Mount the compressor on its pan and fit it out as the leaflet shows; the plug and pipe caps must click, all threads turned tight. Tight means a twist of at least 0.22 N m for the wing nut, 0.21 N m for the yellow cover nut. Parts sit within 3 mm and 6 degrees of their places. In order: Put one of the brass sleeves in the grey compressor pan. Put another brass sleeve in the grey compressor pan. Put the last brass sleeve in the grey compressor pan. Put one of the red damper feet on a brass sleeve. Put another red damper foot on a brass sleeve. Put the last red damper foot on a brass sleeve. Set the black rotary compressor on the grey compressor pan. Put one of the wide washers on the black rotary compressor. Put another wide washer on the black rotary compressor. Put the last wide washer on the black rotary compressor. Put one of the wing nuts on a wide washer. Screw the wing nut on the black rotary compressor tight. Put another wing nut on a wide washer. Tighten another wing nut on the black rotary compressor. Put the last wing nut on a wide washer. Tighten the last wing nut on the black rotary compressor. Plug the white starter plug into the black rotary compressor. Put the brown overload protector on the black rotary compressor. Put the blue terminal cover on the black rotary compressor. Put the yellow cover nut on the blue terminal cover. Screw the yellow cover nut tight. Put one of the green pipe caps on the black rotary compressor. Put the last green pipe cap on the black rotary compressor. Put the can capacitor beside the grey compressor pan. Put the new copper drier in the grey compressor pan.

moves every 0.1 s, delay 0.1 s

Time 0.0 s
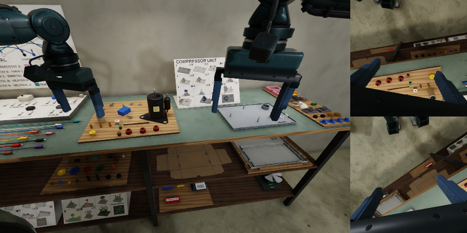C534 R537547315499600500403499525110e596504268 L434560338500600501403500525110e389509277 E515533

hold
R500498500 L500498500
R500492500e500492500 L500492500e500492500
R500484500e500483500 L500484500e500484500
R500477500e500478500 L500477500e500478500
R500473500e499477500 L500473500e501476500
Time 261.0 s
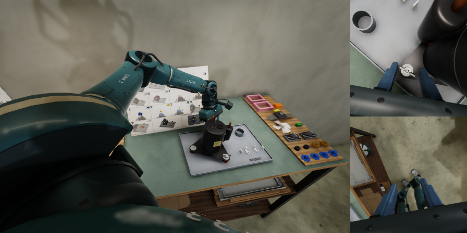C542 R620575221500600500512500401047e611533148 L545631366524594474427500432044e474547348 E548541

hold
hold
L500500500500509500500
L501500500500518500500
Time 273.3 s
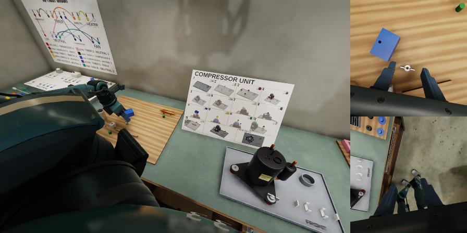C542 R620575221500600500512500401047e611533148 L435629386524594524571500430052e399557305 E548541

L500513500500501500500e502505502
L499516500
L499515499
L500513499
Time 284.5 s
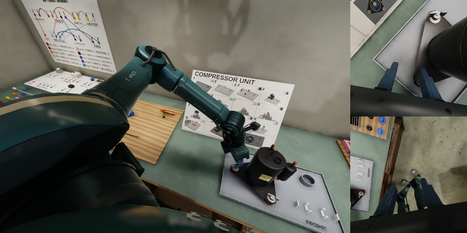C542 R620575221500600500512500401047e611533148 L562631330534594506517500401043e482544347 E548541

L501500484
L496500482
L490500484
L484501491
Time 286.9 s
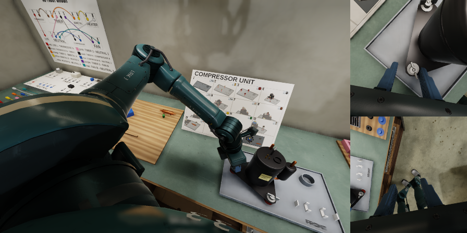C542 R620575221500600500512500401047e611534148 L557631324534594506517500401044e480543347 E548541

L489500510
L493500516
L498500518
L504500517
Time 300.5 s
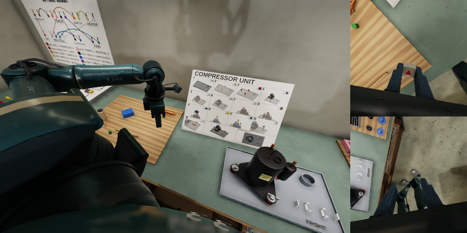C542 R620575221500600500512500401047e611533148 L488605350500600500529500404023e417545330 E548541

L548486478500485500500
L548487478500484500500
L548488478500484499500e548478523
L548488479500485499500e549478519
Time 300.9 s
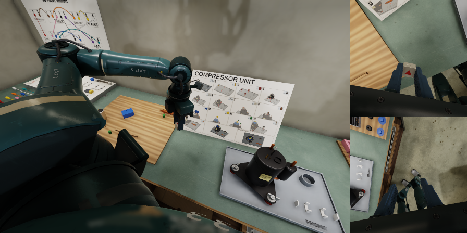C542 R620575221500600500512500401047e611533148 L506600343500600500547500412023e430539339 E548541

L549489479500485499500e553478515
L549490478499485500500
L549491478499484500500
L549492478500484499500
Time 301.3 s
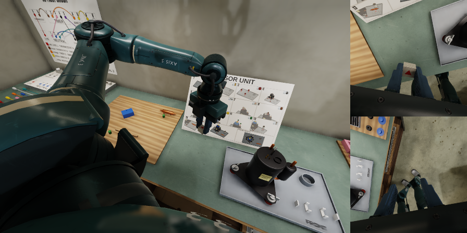C542 R620575221500600500512500401047e611533148 L527595334499600500565500424023e452529346 E548541

L549493478500485499500
L549493478500485499500e553488495
L549493477500484500500e553489491
L549492478500484500500e552491487
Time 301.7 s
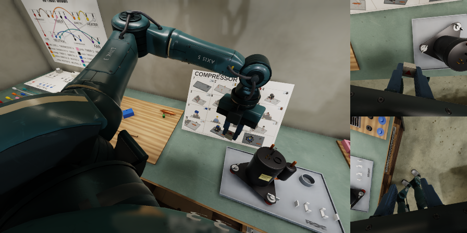C542 R620575221500600500512500401047e611533148 L550592324500600500582500443023e480523345 E548541

L549493478500485499500e550494484
L547494479500486499500
L538497482500488499500
L528500487500490499500
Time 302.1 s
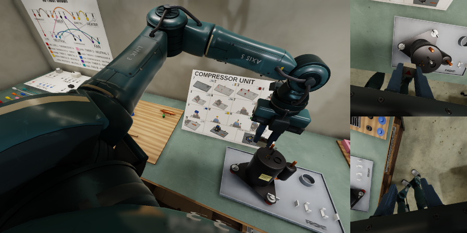C542 R620575221500600500512500401047e611533148 L570589315500600500592500461023e500522338 E548541

L516508493
L507513498
L501511500500500500500
hold
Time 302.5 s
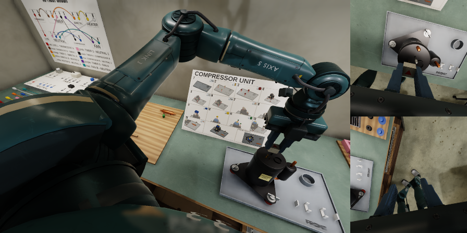C542 R620575221500600500512500401047e611533148 L574593314500600500594500466023e504524336 E548541

hold
hold
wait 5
L499505499
L499511497500501500500
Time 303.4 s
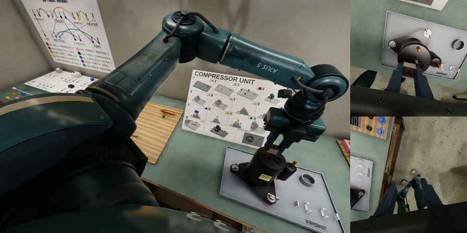C542 R620575221500600500512500401047e611533148 L574594314500600500594500466023e504524336 E548541

L499513498
L500511499
L500508500
L500506500
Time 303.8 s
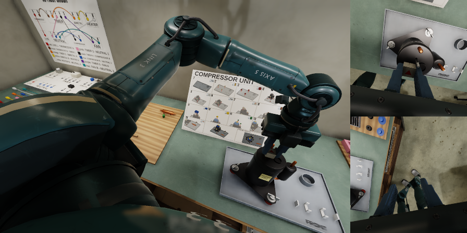C542 R620575221500600500512500401047e611533148 L574598313500600500594500465023e505526336 E548541

L500505500
L500505500
hold
L500501500
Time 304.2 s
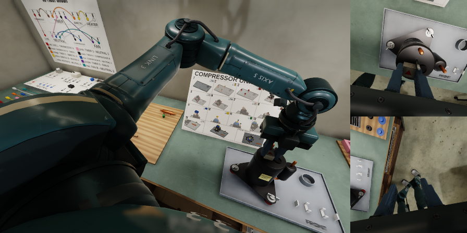C542 R620575221500600500512500401047e611533148 L574600313500600500594500465023e505527337 E548541

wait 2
L500503500
L500506500
L500507499
L500508499
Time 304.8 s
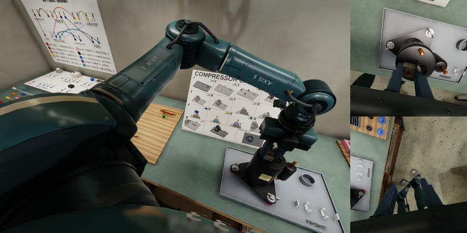C542 R620575221500600500512500401047e611533148 L574601313500600500594500465023e506528337 E548541

L500511500
L500513500
hold
hold
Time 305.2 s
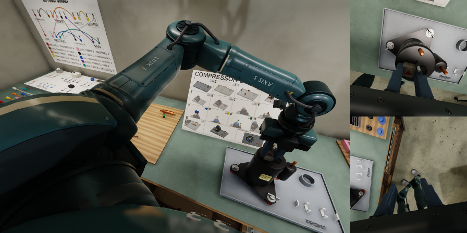C542 R620575221500600500512500401047e611533148 L574602313500600500594500465023e506528337 E548541

hold
L500509500
L500504500
L500500500
L500497500
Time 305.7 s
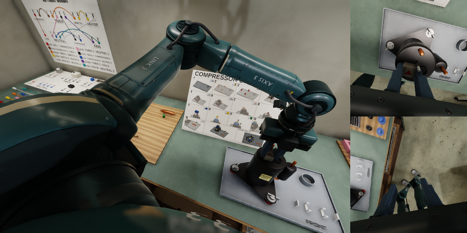C542 R620575221500600500512500401047e611533148 L574601313500600500594500465023e506528337 E548541

L500496500
hold
hold
L500496500499500500510
L500496500499500500508
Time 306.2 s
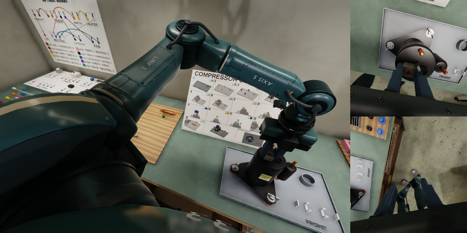C542 R620575221500600500512500401047e611533148 L574601313500600500594500465023e505528336 E548541

hold
hold
L499496500
L499488500
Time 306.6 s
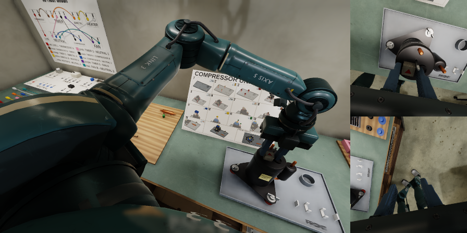C542 R620575221500600500512500401047e611533148 L574600313500600499594500465031e505527337 E548541

L497478501
L493470502
L481472505
L465484510e466487512
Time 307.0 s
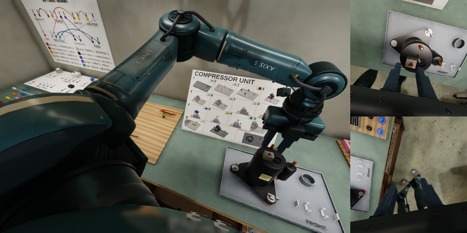C542 R620575221500600500512500401047e611533148 L570589314500600499594499465031e500522338 E548541

L453496514500501500500
L449503515
L448506515
L448506515
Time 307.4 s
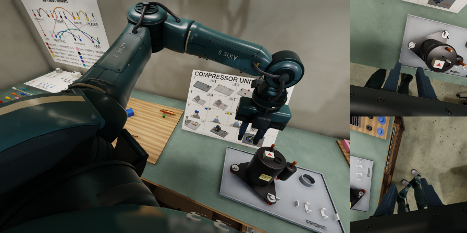C542 R620575221500600500512500401047e611533148 L552589319501600500593499464031e485520343 E548541

L448506515500501501500
L448506515
L448507515
L448508515e443514494
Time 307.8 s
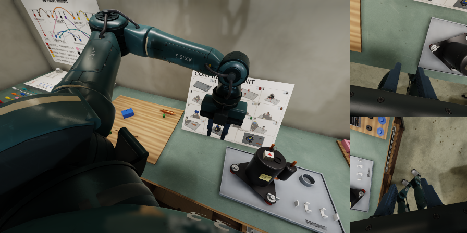C542 R620575221500600500512500401047e611533148 L527592325501600499593499463031e456526346 E548541

L449508515
L449508515501501500500
L449509515
L449510515
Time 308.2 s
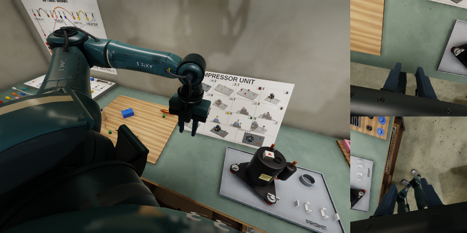C542 R620575221500600500512500401047e611533148 L506595331501600500593499462031e431536339 E548541

L450511515
L450511515500501501500
L449512515
L449513515
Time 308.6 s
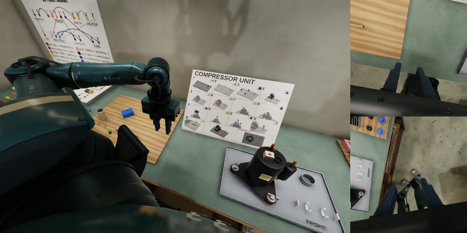C542 R620575221500600500512500401047e611533148 L487599336501600500592499461031e415546328 E548541

L450514515e469527455
L450515516e475524456
L450516515500501501500e480518458
L450516515e483512461
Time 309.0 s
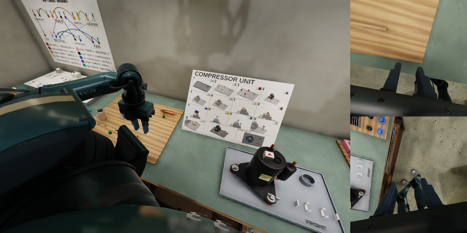C542 R620575221500600500512500401047e611533148 L463607342501600499592499461031e399559304 E548541

L451516515e487509465
L451517515e490506469
L451517515e492504473
L450517515500501500500e494503477
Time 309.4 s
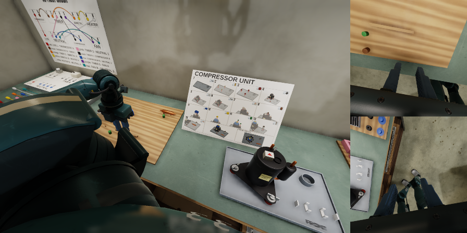C542 R620575221500600500512500401047e611533148 L445613347501600499592499461031e395562293 E548541

L451516514e496502482
L452516514e497500487
L456517513501501501500e498500491
L462517511e499501494
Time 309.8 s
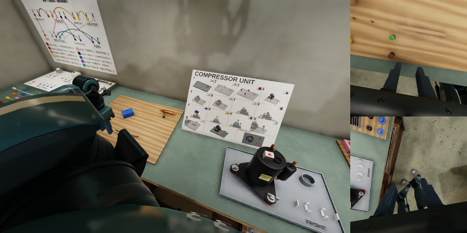C542 R620575221500600500512500401047e611533148 L424620353502600499592498460031e394562286 E548541

L474517507e500502497
L488517504e501503501
L497513502e501503501
L500506501e501502501
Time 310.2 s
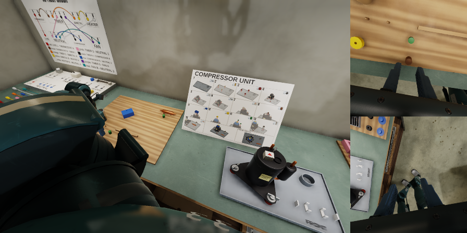C542 R620575221500600500512500401047e611533148 L415627355501600500591499459031e394563284 E548541

L500502500
hold
hold
L500507500
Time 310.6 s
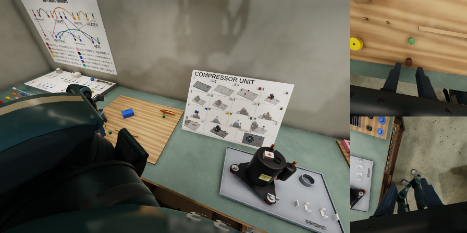C542 R620575221500600500512500401047e611533148 L415628355501600500591499459031e394564285 E548541

L500514500
L500518500
L500518500e502507501
L500515499
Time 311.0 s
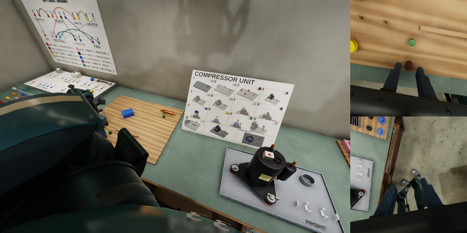C542 R620575221500600500512500401047e611533148 L415634355501600500591499459031e394564285 E548541

L500511499
L500505500
hold
hold
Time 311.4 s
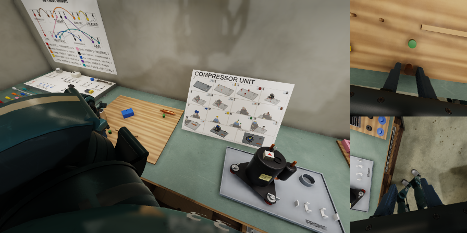C542 R620575221500600500512500401047e611533148 L415638355501600500591499459031e394566285 E548541

L500500500500499500469
hold
hold
hold
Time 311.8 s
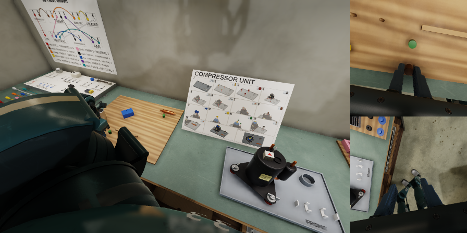C542 R620575221500600500512500401047e611533148 L415638355501600500592499460016e394566285 E548541

hold
hold
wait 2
L503492499
L508484498500501500500
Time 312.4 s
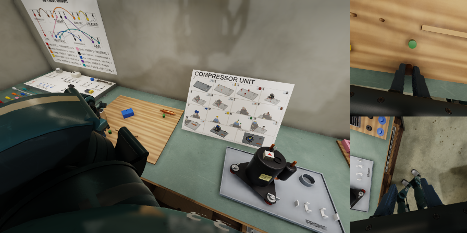C542 R620575221500600500512500401047e611533148 L415638355501600500592499460015e394566285 E548541

L518482494500505500500e499497499
L529485491500509500500e500498501
L539484489500511500500e500496505
L546481487500512500500e501495510
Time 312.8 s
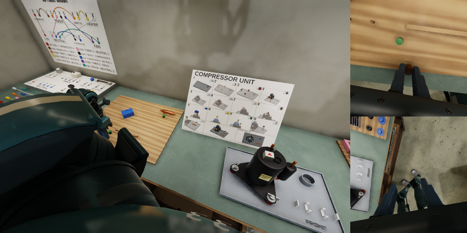C542 R620575221500600500512500401047e611533148 L424631353500600500588500452015e394564286 E548541

L549480486499513499500e502496514
L549479486499513499500e504497518
L549480486499513500500e505495523
L549480485500513500500e507493527
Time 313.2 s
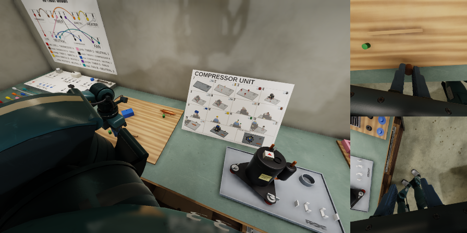C542 R620575221500600500512500401047e611533148 L444622347501600500577499437015e395562293 E548541

L549480485500513500500e510492532
L549480486500513499500e514491536
L549480486499513499500e518489540
L549481485499513500500
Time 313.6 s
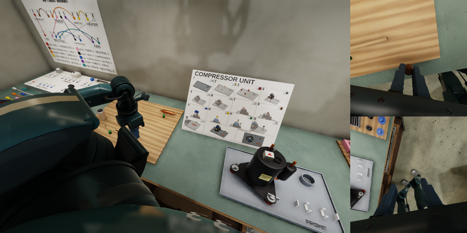C542 R620575221500600500512500401047e611533148 L463614342500600500566500425015e399559304 E548541

L549482486500513500500
L550484485500513500500
L551484485500513499500
L551485485499513499500
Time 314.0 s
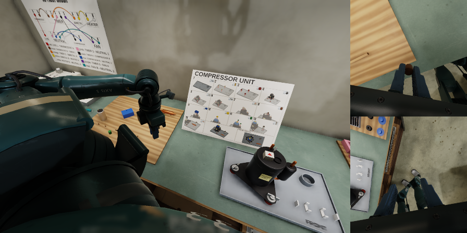C542 R620575221500600500512500401047e611533148 L484607337500600500550500413015e410550323 E548541

L552486486499514499500
L552487485500514499500
L552487485500513499500
L552488485500513499500
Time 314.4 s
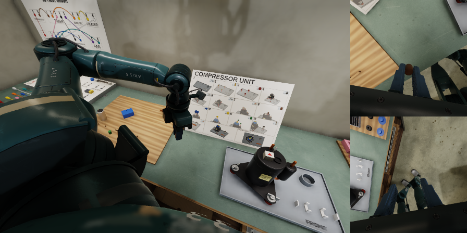C542 R620575221500600500512500401047e611533148 L508600330500600500530500405015e438533342 E548541

L552489485499513500500
L552490485499513500500
L553491486500514499500
L552492485500514499500e557487498
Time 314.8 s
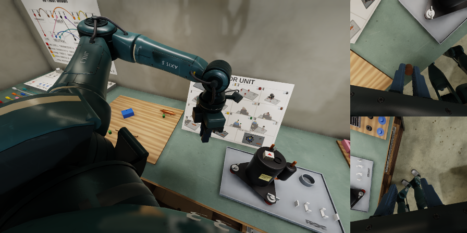C542 R620575221500600500512500401047e611533148 L530595324500600499511499401015e463525346 E548541

L552493485500513499500e555488494
L553493485500513499500
L553493485500514499500
L552493485500514500500
